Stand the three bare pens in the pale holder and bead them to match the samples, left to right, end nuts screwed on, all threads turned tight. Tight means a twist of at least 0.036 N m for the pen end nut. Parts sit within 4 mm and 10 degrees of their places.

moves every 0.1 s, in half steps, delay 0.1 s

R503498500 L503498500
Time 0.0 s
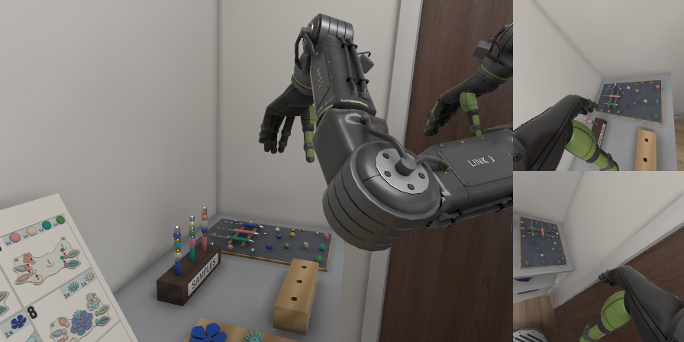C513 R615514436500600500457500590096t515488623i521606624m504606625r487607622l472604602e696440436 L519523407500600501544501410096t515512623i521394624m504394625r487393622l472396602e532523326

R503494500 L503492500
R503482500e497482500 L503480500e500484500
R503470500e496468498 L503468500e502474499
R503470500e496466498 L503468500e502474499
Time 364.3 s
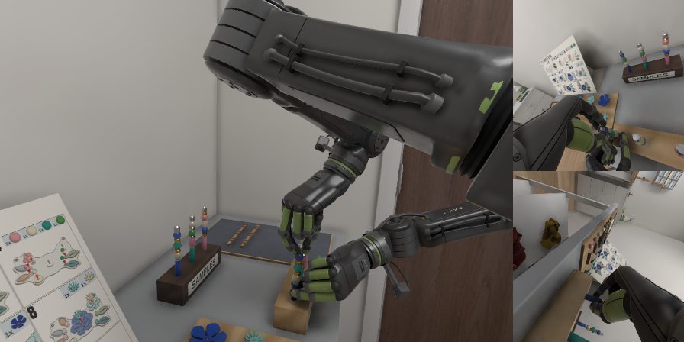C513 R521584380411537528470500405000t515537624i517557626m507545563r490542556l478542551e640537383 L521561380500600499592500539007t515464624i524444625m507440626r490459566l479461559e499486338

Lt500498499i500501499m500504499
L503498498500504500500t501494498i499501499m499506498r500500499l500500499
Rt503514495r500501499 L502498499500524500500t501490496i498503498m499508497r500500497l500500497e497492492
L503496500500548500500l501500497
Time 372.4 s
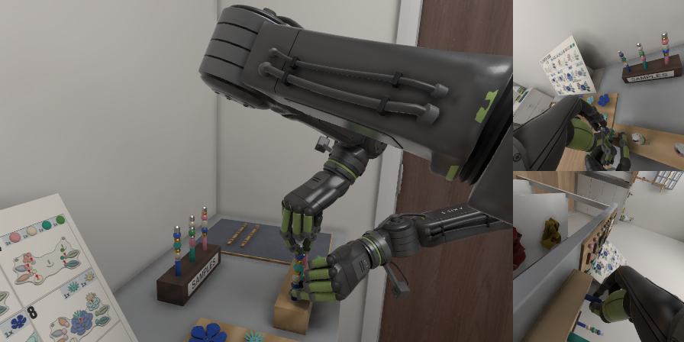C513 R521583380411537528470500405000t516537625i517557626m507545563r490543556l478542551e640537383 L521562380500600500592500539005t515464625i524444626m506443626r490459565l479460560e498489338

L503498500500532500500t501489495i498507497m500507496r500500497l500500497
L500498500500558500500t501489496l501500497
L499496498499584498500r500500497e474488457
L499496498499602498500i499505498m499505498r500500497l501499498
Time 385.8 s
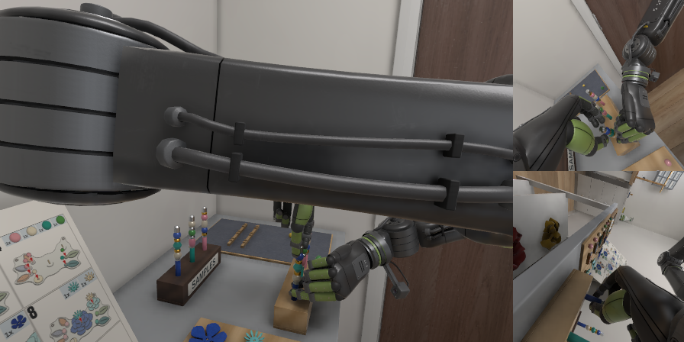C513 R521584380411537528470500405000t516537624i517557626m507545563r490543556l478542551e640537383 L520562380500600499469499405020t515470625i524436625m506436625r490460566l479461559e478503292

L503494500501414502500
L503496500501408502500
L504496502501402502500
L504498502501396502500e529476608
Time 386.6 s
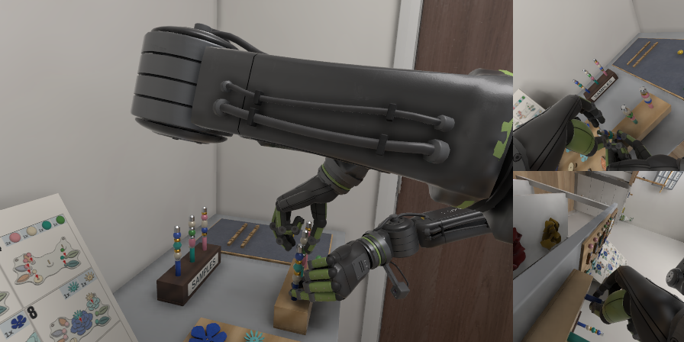C513 R521584380411537527470500405000t516537624i517557626m507545563r490543556l478542551e640537383 L520562381501600501593499463020t515470625i524436625m506436625r490460566l479461559e487497324

L503496498497404502500e550462562
L502494499498428501500e539468541
L502496499500456500500e525476521
L503496498500480500500
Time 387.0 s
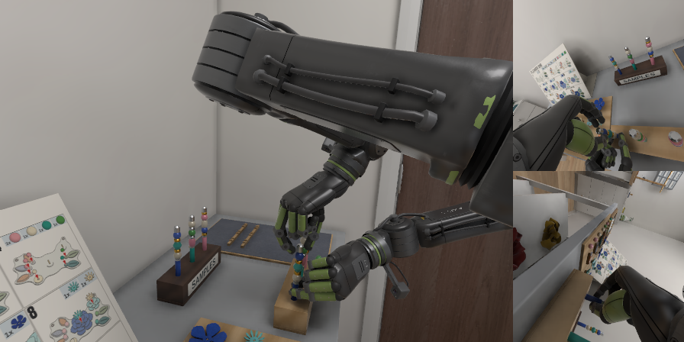C513 R521584381411537528470500405000t516537624i516557625m507545563r490543556l478542551e640537383 L520562381500600500595500531020t515470625i524436625m506436625r490460566l479461559e497490337

hold
hold
L502498499
hold
L503498498t500494499i500503500m500505500
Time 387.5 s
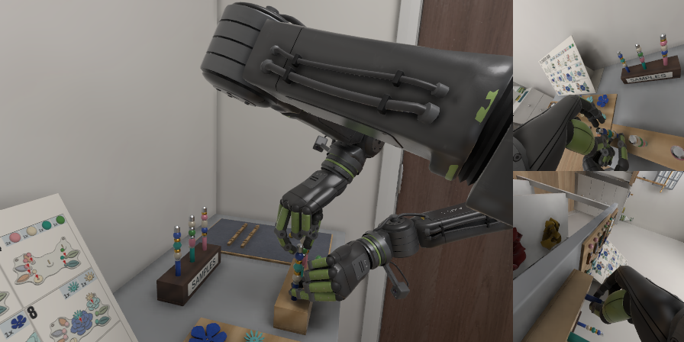C513 R521584380412537528470500405000t516537624i516557625m507545563r490543556l478542551e640537383 L520562381500600500592500539020t515470625i524436625m506436625r490460566l479461559e498488338

L505498494
L507498490t500494500i500504501m500505500
L507498493i500504500m500505500
Lt500497500i500505500m500505500
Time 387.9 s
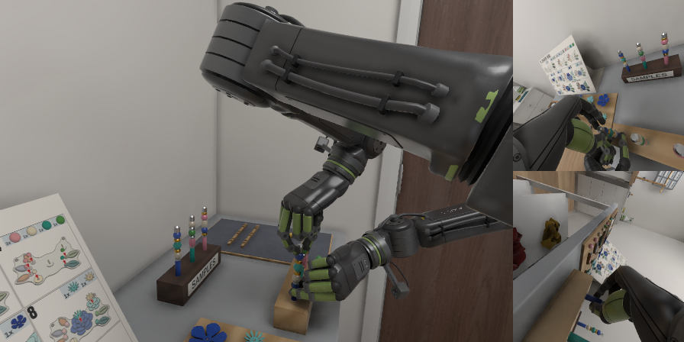C513 R521584380411537528470500405000t516537624i516557625m507545563r490543556l478542551e640537383 L521562380500600500592500539010t515465624i524439626m506441625r490460566l479461559e498488338

Rt503514495 Lt500495500i500506500m500505500
Lt499500500i500505500m500500499
Lt500499500i500502500m500502499
L503498498500502500500t500494498i499502499m500504498r500500499
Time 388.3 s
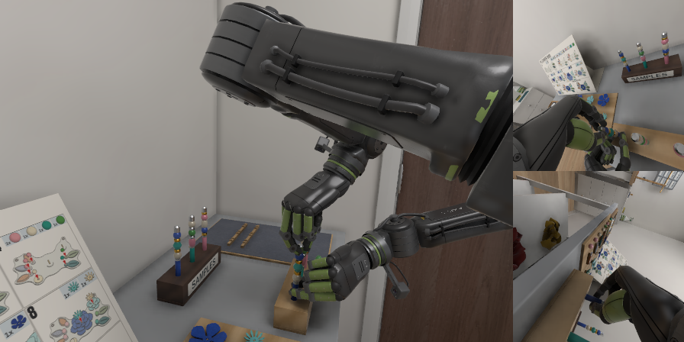C513 R521584380412537528470500405000t516536624i516557625m507545563r490543556l478542551e640537383 L521562380500600500592500539006t515464625i524444626m506443626r490460566l479461559e498488338

L503498498500520500500t501490496i499503498m500506498r500500497l500500498
L502498499500544500500t501490497
L500496500500572500500r500500497l501500497e479488468
L500496500500596500500r500500497
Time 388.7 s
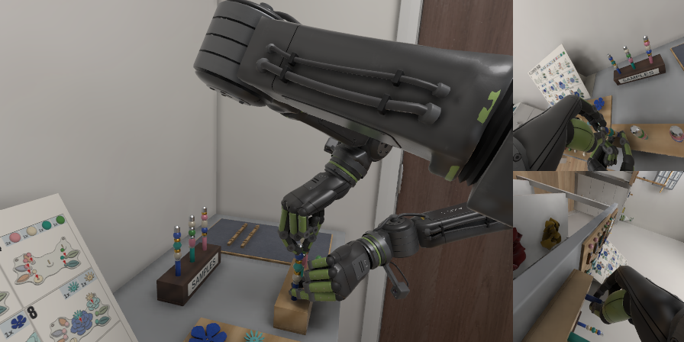C513 R521584381411537528470500405000t516536624i516557625m507545563r490543556l478542551e640537383 L521562380500600500599500516003t516463624i524444625m506444625r490460563l479461558e497488336

L502496499500606500500r500500497l501499498
L502498499499606498500t500490496i499504498r500500497l500500498
L500498497499606498500t500489496i499505498m499505498r500500497l500500498e444538395
L499498498499608498500t500488496l500500498
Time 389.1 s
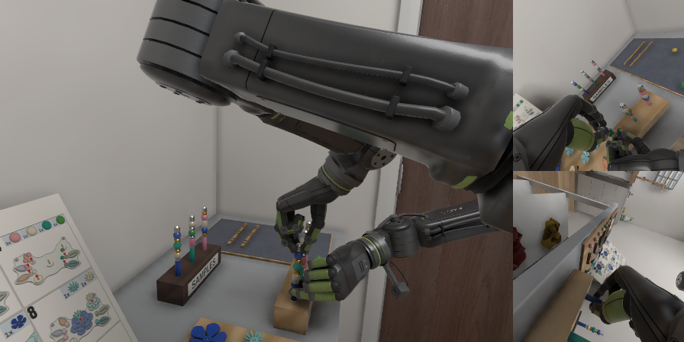C513 R521584381412537528470500405000t516536624i516557625m507545563r490543556l478542551e640537383 L521562380500600499586499450003t516463625i524444625m506445625r491460561l479460555e488488322

L499498498502602499500t499488496r500499497l500499498
L500498497502594499500l500499498
L500498497499586498500e486522426
Rt502515495i502487495 L500498500499576498500t499489496r499499499l500499499
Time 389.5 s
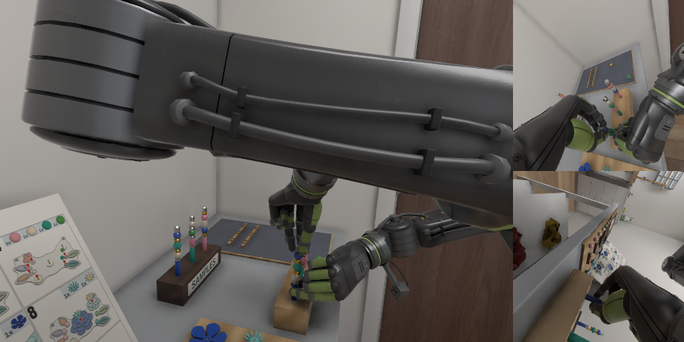C513 R521584381412538528470500405000t516536624i516557625m507545563r490543556l478542551e640537383 L520562380499600499519499402002t516462624i524444625m506445625r491459557l479460552e479498299

L502498499500570497500
L502498499500570497500
L500498500498570497500r500498499l500499499e498516501
L500498500498568497500
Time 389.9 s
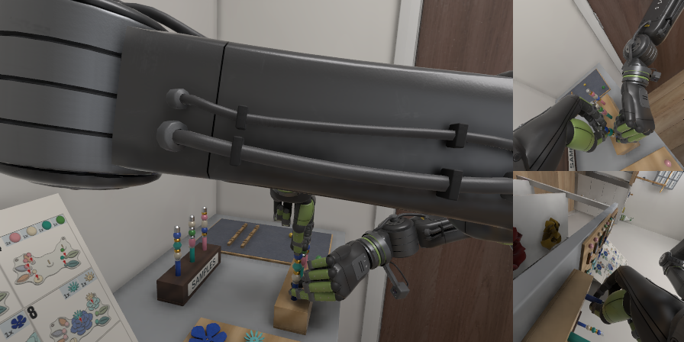C513 R521584381412537528470500405000t516536624i516557625m507545563r490543556l478542551e640537383 L520562380499600500465499406002t516462624i524444625m506445625r490459556l478459551e478500291

L502498499498570497500
L503498500499578498500
L504498499500584497500
L504498499498590497500
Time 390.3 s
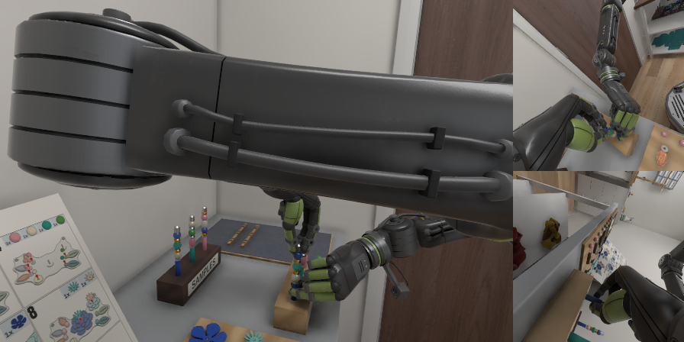C513 R521584381412537528470500405000t516536624i516557625m507545563r490543556l478542551e640537383 L519562380499600500421499439002t516462624i524444625m506445625r490457556l478458551e478501296

L503498500498600497500e518494590
L504498502498608497500
L506496501498608497500e535494603
L506496501497608500500
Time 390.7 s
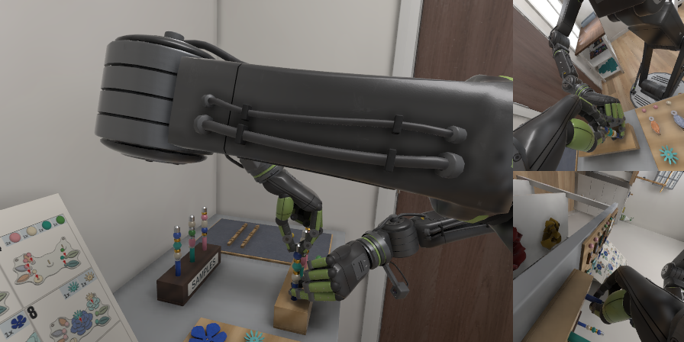C513 R521584381412538528470500405000t516536624i516557625m507545563r490543556l478542551e640537383 L519562381500600500401500511002t516462624i524444625m506445625r490457556l478458551e482501313

L504496499497610500500
L504496499497610500500e548498584
L506496498497608500500t498490497i499506498
L506496498498588501500e538492552
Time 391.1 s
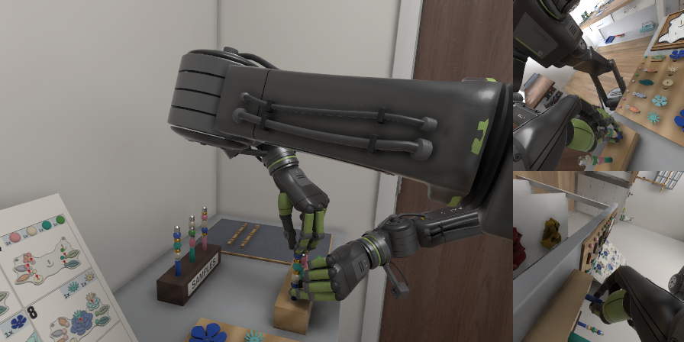C513 R521584381412538528470500405000t516536624i516557625m507545563r490543556l478542551e640537383 L519562381500600501440500580002t516462624i524444625m506445625r490457556l478458551e491500331

L504496499498564501500
L504496499498536501500
L503496498498514501500
hold
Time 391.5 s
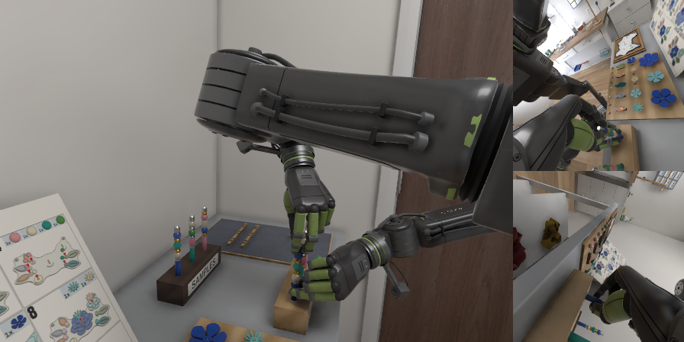C513 R521584381412537528470500405000t516536624i516557625m507545563r490543556l478542551e640537383 L520562381500600500477500597002t515462624i524445625m506444626r490457556l478458551e496499338

hold
L504496499500496500500t499491497i498504499
L504496499500494500500t500496499i499502500m500502499
L503496498500492500500t500501500i500499500m500499500
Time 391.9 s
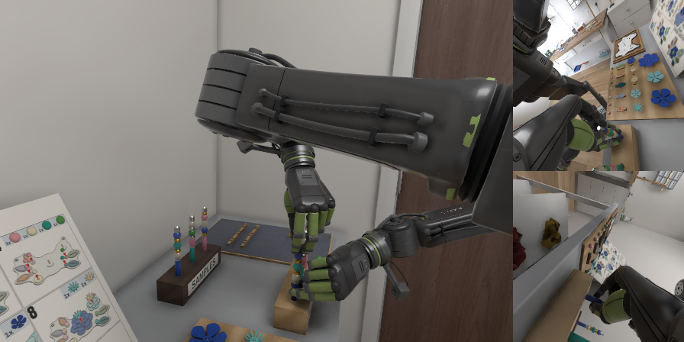C513 R521584381412538528470500405000t516536624i516557625m507545563r490543556l478542551e640537383 L520562381500600499476501597002t515462624i524444625m506444626r490457556l478458551e496499339

L502498499500486500500t500503500i501498499m500498500
L502498499501472502500t500504500i501496500m500496500
L503498498501456502500t500508500i500492500m500492500r500501502l500501501
L502498496501430502500i499492500m500492499r500502506l501502505e477502468
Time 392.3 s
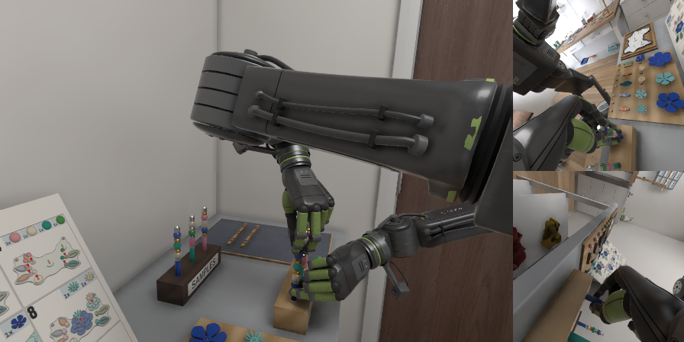C513 R521584381412537528470500405000t516536624i516557625m507545563r490543556l478542551e640537383 L520562381500600500461500592010t515465624i525441625m505440626r490457556l478458551e495500337

L499498496501406502500t500504500i499496500m501494499r500501504l500502504
L501496494500396500500m501499499r500503504l501502504e459504433
L504498495500394500500m501501500r500502504l500501504
L505498496501392502500m500502500e460502411
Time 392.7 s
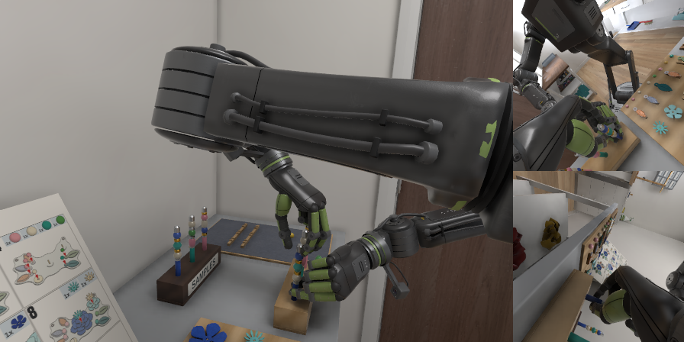C513 R521584380412538528470500405000t515536624i516557625m507545563r490543556l478542551e640537383 L519562381500600499411500545021t515470624i524435625m506434625r490460561l478461556e488500327

L502498496501392502500
L502496496503392500500r500500502l501500502
L505498496504394502500e480500411
L505496496501406502500r500499501
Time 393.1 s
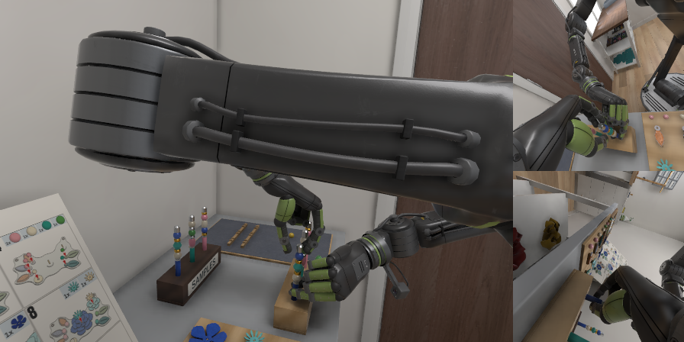C513 R521584380412538528470500405000t515536624i516557625m507545563r490543556l478542551e640537383 L519562380500600499406499465020t515470624i524436625m506435625r490461565l479461559e480501307

L505496496501416502500r500499501
L505498496501420502500
L506498498503424500500
L506496498501428502500
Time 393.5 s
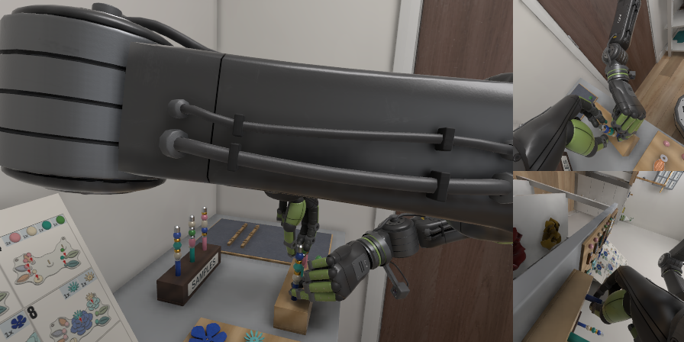C513 R521584380411538528470500405000t515536624i516557625m507545563r490543556l478542551e640537383 L519562380500600499445499416020t515470624i524436625m506435625r490460566l479461560e478501294

L504496499501428502500e497514492
L504498499501424502500
L504498499501420502500
L504494502501414502500
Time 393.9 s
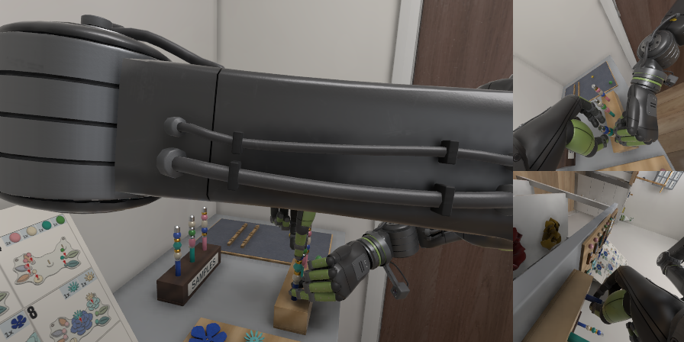C513 R521584380412538528470500405000t515536624i516557625m507545563r490543556l478542551e640537383 L520562380500600499498499400020t515470624i524436625m506435625r490460566l479461560e478503292

L503496500501408502500
L503496500501402502500
L503496500501396502500
L504498502500392503500e538482613
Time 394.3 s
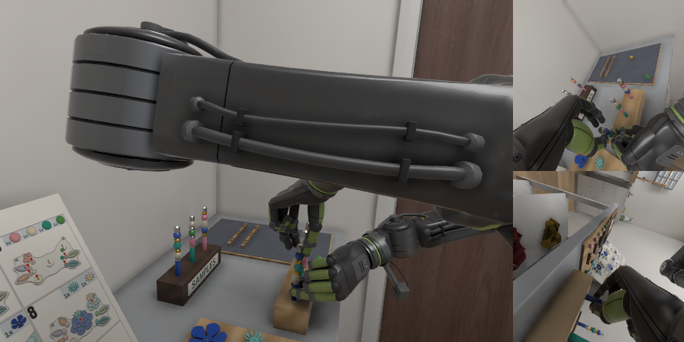C513 R521584380412538528470500405000t515536624i516557625m507545563r490543556l478542551e640537383 L520562380501600500563499423020t515470624i524436625m506435625r490460566l479461560e480501306

L506498501500392503500
Rt501515495 L504498499498392504500e549484595
L503498498497392502500e557456582
L502496499498404501500e556444563
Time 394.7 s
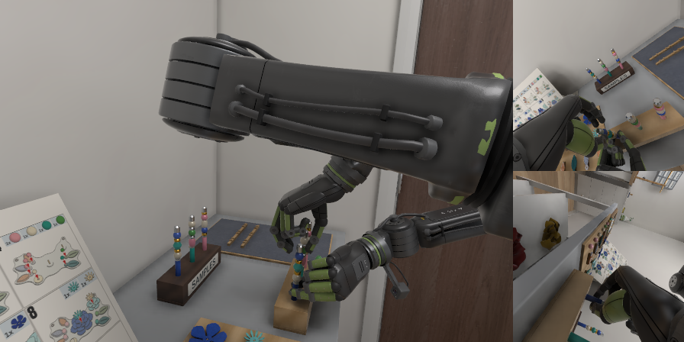C513 R521584380411538528470500405000t515536624i516557625m507545563r490543556l478542551e640537383 L520563381501600500600499493020t515470624i524436625m506435625r490460566l479461560e489498329

L502494499500428503500e539464541
L502494499498454501500
L502496496
L503498498500496500500
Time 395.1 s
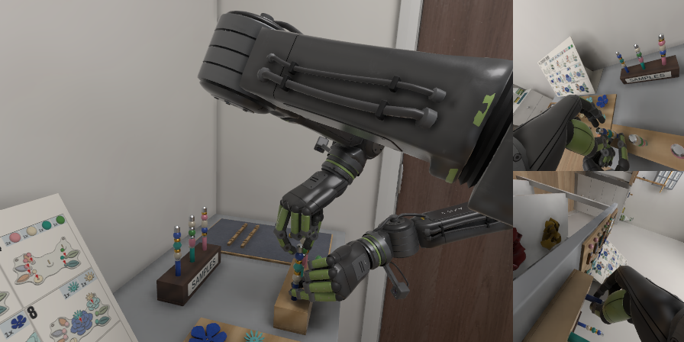C513 R521584380411538528470500405000t515537624i516557625m507545563r490543556l478542551e640537383 L520562381500600500592500539020t515470624i524436625m506435625r490460566l479461560e497490338

L503498498
hold
L505496496t500495500i500505500m500504500
L508496494
L509496491t500495500i500505500m500504500
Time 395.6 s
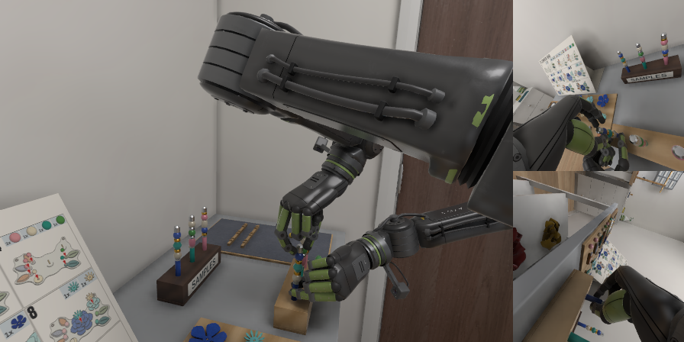C513 R521584380412538528470500405000t515537624i516557625m507545563r490543556l478542551e640537383 L520562380500600500592500539016t515468624i524438625m506437625r490460566l479461560e498490338

Lt500495500i500505500m500504500
Lt500496500i500505500m500504500
Lt500496500i500505500m500505500
Lt500499500i500501500m500501500
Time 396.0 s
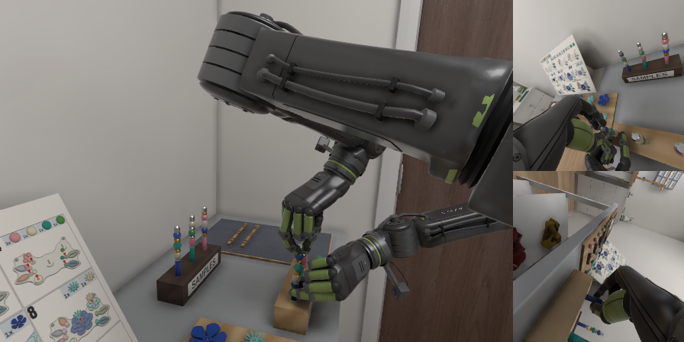C513 R521584380412538528470500405000t515537624i516557625m507545563r490543556l478542551e640537383 L521562380500600500592500539006t515464625i524443626m506441625r490460566l479461560e498490338

Lt500494498i499502499m500502499r500500499l500500499
L504498499500510500500t501490496i499504498m500503498r500500497l500500497
L503498500500532500500t501488496i499505498m500505498
L500496500500558500500t501490497m500505498r500500497e484488475
L500496500500584500500t501490497i498506498m499506498r500500497l501499497
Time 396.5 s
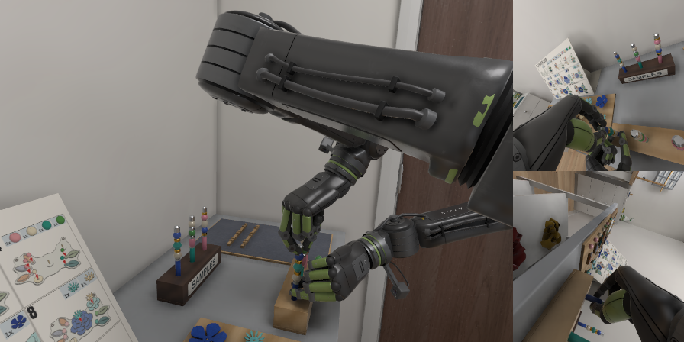C513 R521584381411538528470500405000t515537624i516557625m507545563r490543556l478542551e640537383 L521562380500600499596500529004t515462624i524444625m506442625r490460564l479461557e497490337

L500496497499602498500
L500496497499608498500r500500497e454502420
L500498497500608500500t501489496m500504498r500500497l500500498
L502498499500608497500e446542388
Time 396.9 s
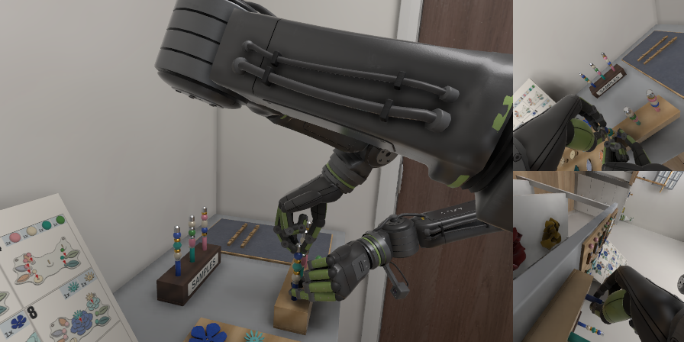C513 R521584381412538528470500405000t515536624i516557625m507545563r490543556l478542551e640537383 L520562380500600499591499458003t515462624i523444625m505444625r491460561l479460555e489489324

L500498497499604498500r500499497l500500498
L498498497500598500500
L500498497502594499500
L502498499500584497500t500489496r499499499l500499499
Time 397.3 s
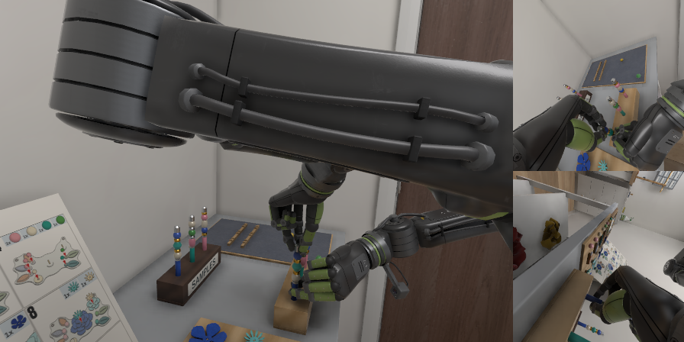C513 R521584381412538528470500405000t515536624i516557625m507545563r490543556l478542551e640537383 L520562380499600499534499406003t516462624i523444625m506444625r491459557l479460552e479497301

L500498500499576498500
L500498500499572498500
L502498499499570496500r500498499l500499499
L502498499499568496500
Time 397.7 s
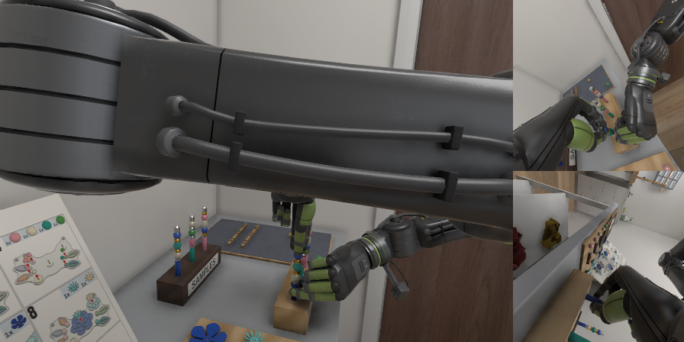C513 R521584381412538528470500405000t515536624i516557625m507545563r490543556l478542551e640537383 L520562380499600499475499403003t515462624i523444625m506444625r490458556l478459551e478501292

L500498500499570498500
L503498500499574498500
L503498500498578497500
L503498500498584497500e510490565
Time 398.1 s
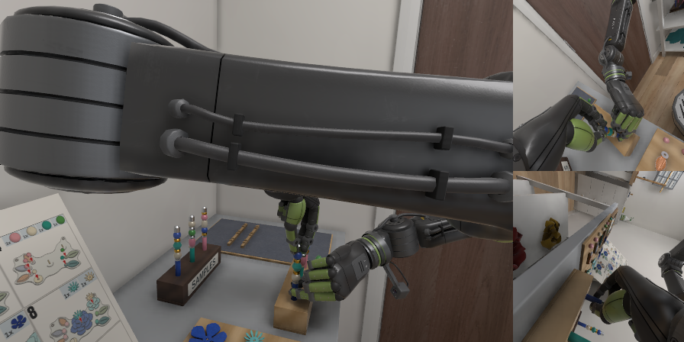C513 R521584381412538528470500405000t515536624i516557625m507545563r490543556l478542551e640537383 L519562380499600500429499429003t515461624i523444625m506443625r490457556l478458551e478501295

L504498499498596497500
L504496499499604498500t499490497
L506498501498608497500e532496603
L506498501496610498500
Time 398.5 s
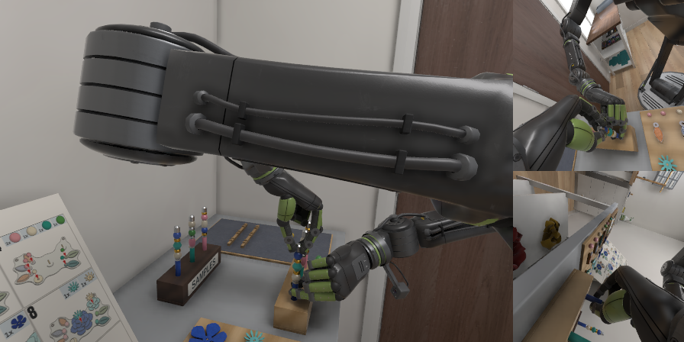C513 R521584381412538528470500405000t515536624i516557625m507545563r490543556l478542551e640537383 L519562380499600501400499492003t515461624i523444625m506443625r490457556l478458551e481500311

L506496501497608500500
L506496501497608500500e548498586
L504496499497608500500
L506496498497598500500
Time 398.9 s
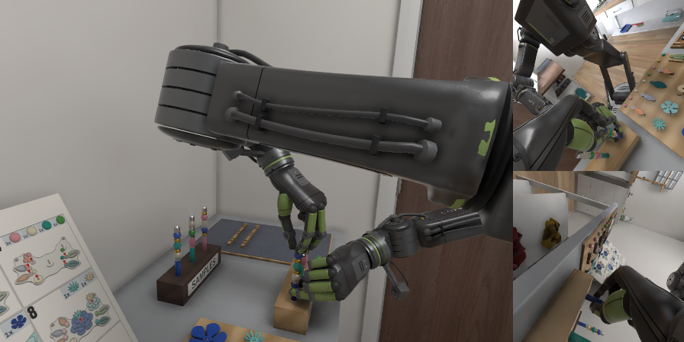C513 R521584381412538528470500405000t515536624i516557625m507545563r490543556l478542551e640537383 L519562381500600501426499567003t515461624i523444625m506443625r490457556l478458551e490500330

L506496498497576500500e533496545
L506496498498548501500
L503496498498522501500
hold
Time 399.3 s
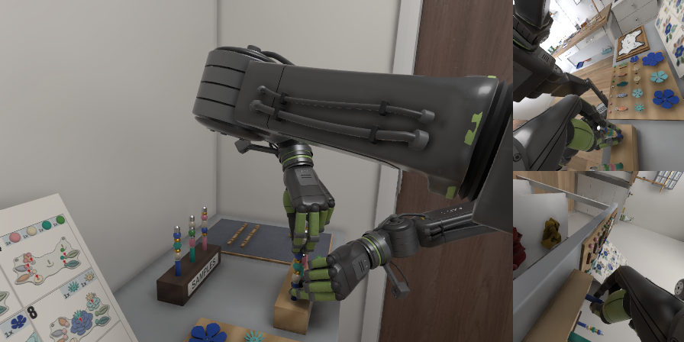C513 R521584381412538528470500405000t515536624i516557625m507545563r490543556l478542551e640537383 L520562381501600500472500596003t514461624i523444625m506443625r490457556l478458551e496498338

hold
hold
L504496499500498500500t500494498i500504499m500503498
L504496499500496500500t500499500i500501500m500501500
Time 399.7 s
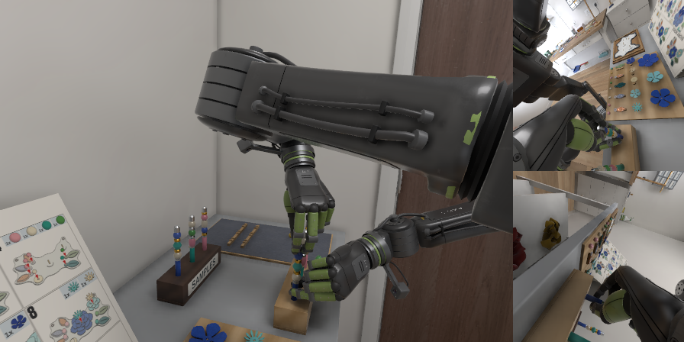C513 R521584381412538528470500405000t515536624i516557625m507545563r490543556l478542551e640537383 L520562381500600499477501597003t514461624i523444625m506442625r490457556l478458551e496498339

L503496498500492500500t500502500i500498500m500498500
L503496498501486502500t500504500i500496500m500496500
L503498498501472502500t500508500i500492500m500493500r500501501l500501501
L502498496500456500500i500492499m500493499r500501502
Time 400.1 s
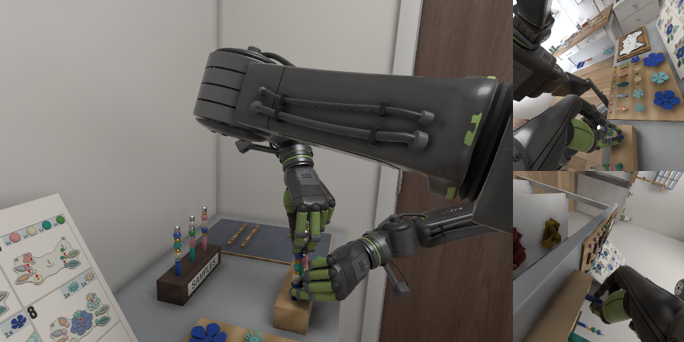C513 R521584381412538528470500405000t515536624i516557625m507545563r490543556l478542551e640537383 L520562381500600500469500595009t514464624i524441626m506439626r490457556l478458551e496499338

L500498497500430500500m500496499r500502506l500501504e477506468
L500498497501406502500t501502500i500499500m501500500r500501504l501501503
L502496496501394502500r500503504l501501506e459502433
L504498495501394502500r500501505
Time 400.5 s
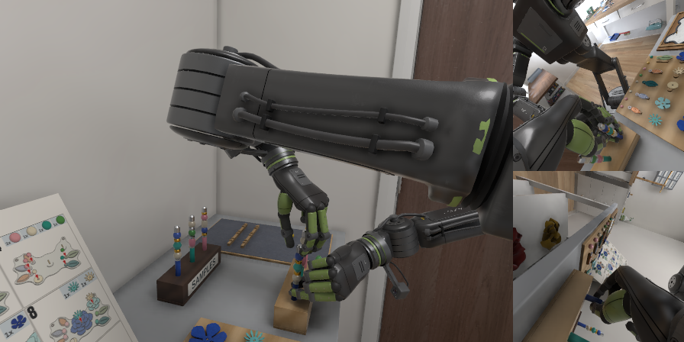C513 R521584380411538527470500405000t515537624i516557625m507545563r490543556l478542551e640537383 L519562381500600499421500562021t515470624i524435625m506434625r490459561l478460554e490500331

L504498495501394502500m500501500l500501504e461504415
L502496496503392500500r500499503l500500502
L502496496503392500500e472500407
L505498496501394502500r500500501
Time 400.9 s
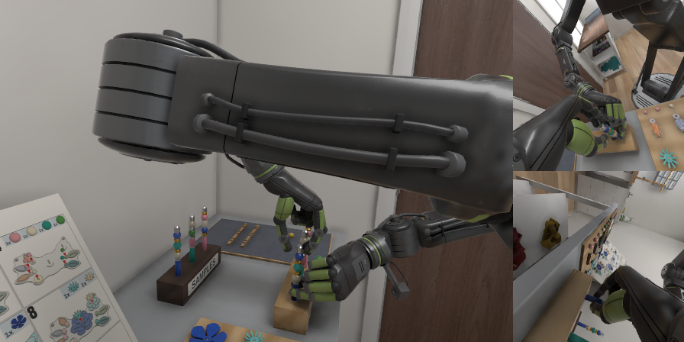C513 R521584380411538527470500405000t515537624i516557625m507545563r490543556l478542551e640537383 L519562381500600499401499485020t515470624i524436626m507435625r490460565l478461559e482501312

L505498496501404502500
L505496496503416500500
L505496496501422502500
Rt503515495 L505496496501424502500
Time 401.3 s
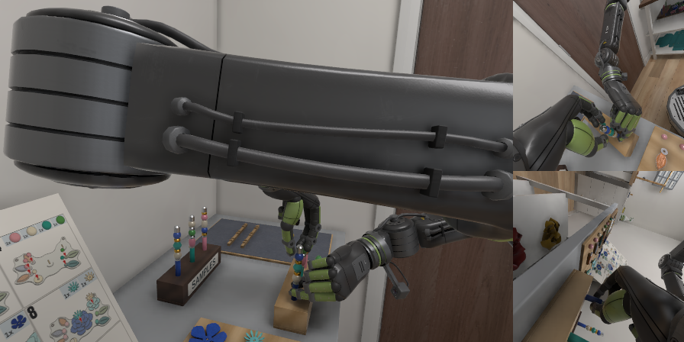C513 R521584380411538528470500405000t515537624i516557625m507545563r490543556l478542551e640537383 L519562380500600499434499425020t515470624i524436626m507435625r490460566l479460559e478501296

L506498498501426502500
L504498499501428502500e498512494
L504496499501424502500
L504496499501420502500
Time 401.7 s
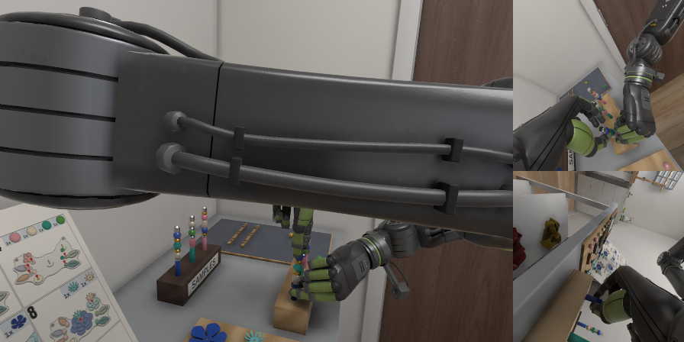C513 R521584380411537528470500405000t515537624i516557625m507545563r490543556l478542551e640537383 L520562380500600499483499401020t515470624i524436626m506435625r490460566l479460559e478503291

L504496502501416502500
L504498502501408502500
L504496502501400502500
L503496500501396502500
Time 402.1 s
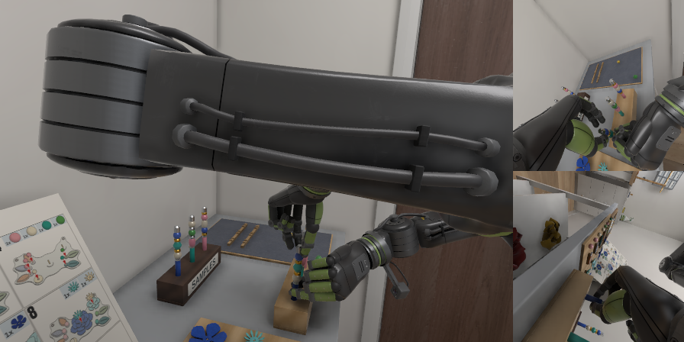C513 R521584380412538528470500405000t515537624i516557625m507545563r490543556l478542551e640537383 L520562380501600499547499412020t515470624i524436625m506435625r490460566l479460559e479501301

L503496500500394503500e538482611
L504498499500392503500
L504498499498392504500e549480595
L503500498497392502500e558460584
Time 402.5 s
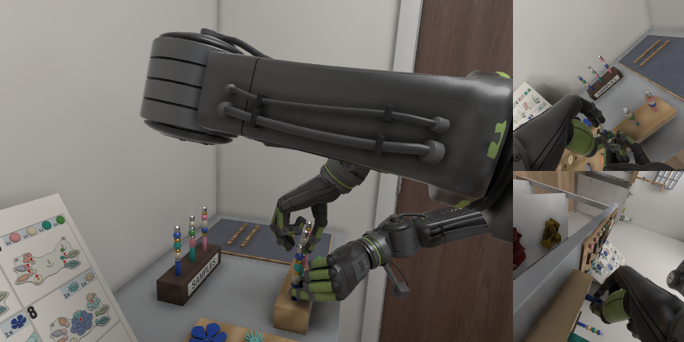C513 R521584380411537528470500405000t515537624i516557625m507545563r490543556l478542551e640537383 L520562381501600501596499472020t515470624i524436625m506435625r490460566l479460559e486498324

L502496499498404501500e552454561
L502494499498428501500e542460541
L502494499498454501500
hold
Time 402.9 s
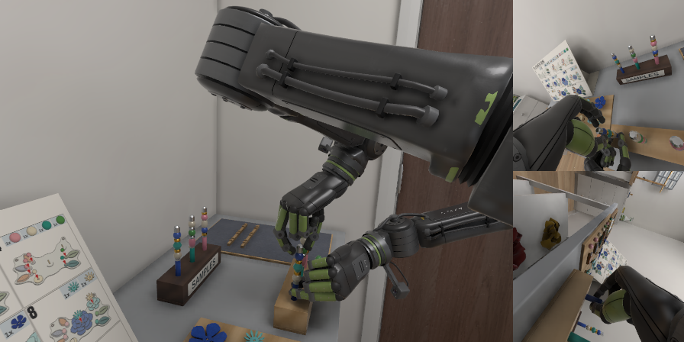C513 R521584381411537528470500405000t515537624i516557625m507545563r490543556l478542551e640537383 L520562381500600500595500531020t515470624i524436625m506435625r490460566l479460559e497489337

hold
L507498493500500500500t500496500i500505500m500505500
L510498490
Lt500495500i500506500m500505500
